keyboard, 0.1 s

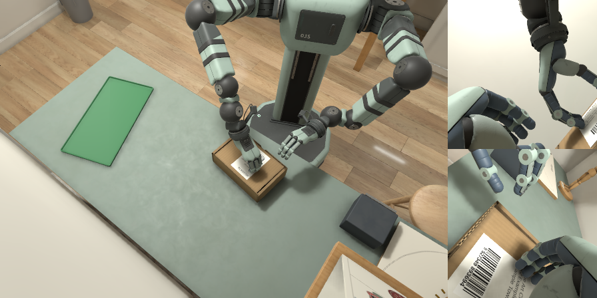R 63 948 479, 0 100 0, 54 0 -84, 46, tips 13 10 104, 18 68 105, 4 69 105, -10 69 102. L 167 908 483, -60 61 -52, 50 79 36, 16, tips 12 -25 105, 18 -53 105, 3 -53 105, -10 -53 102. Base. Camera 1878, -2 88 48, 100 3 0

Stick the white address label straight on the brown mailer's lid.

R> d1 f4 w1 L> d7 r4 s10
